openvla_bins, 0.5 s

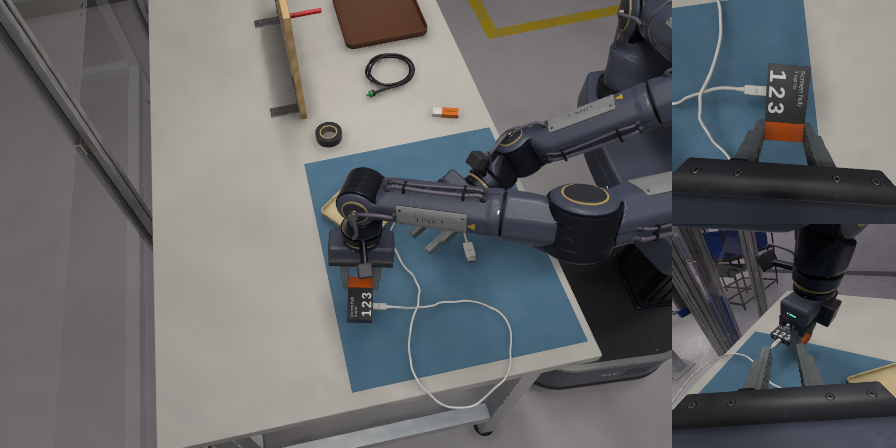R 155 26 962, -74 68 3, -59 -66 46, 30. L 45 107 1018, 2 68 74, -100 -2 5, 44. Camera 1786, -7 -52 -85

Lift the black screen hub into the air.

128 128 128 128 128 128 70 118 117 106 118 74 100 79
